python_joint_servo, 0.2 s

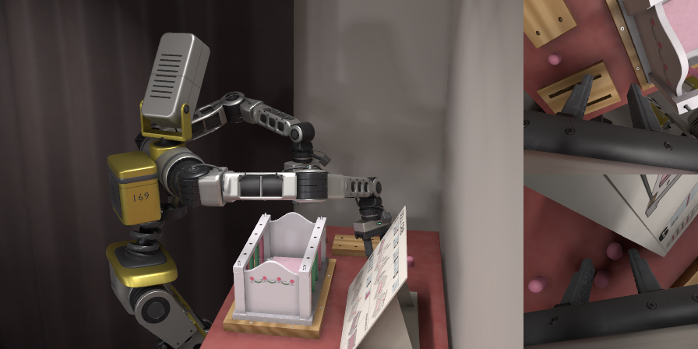R joints 94 37 -114 70 -92 77 -66, 553 -316 83, 4 -23 -97, -99 -16 0, 46. L joints 108 3 -106 78 115 -78 -5, 440 -56 201, -4 -7 -100, -96 -26 6, 46. Torso joints 369. Base. Camera -431 -1801 951, 37 87 -32, 92 -40 -3
right.servo_j([1.646, 0.651, -1.986, 1.220, -1.611, 1.337, -1.147])
right.gripper.move(0.046)
left.servo_j([1.885, 0.057, -1.842, 1.357, 1.999, -1.354, -0.087])
left.gripper.move(0.046)
torso.move(0.369)
base.move(0.000, 0.000, 0.000)

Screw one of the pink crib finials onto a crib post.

right.servo_j([1.600, 0.637, -1.991, 1.195, -1.627, 1.297, -1.142])
left.servo_j([1.832, 0.062, -1.890, 1.237, 1.959, -1.358, -0.061])
